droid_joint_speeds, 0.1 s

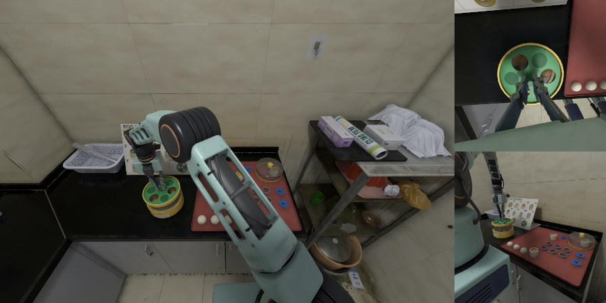R joints -39 54 9 68 -9 59 39, 481 430 147, 0 -1 -100, 17 -98 1, 12. Torso joints 383. Base. Camera 4 133 763, 75 -2 -66, -2 -100 0

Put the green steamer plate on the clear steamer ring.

[0.01, 0.00, 0.01, 0.00, 0.01, -0.01, -0.01, 0.81, 0.000, 0.000, 0.000, 0.00]
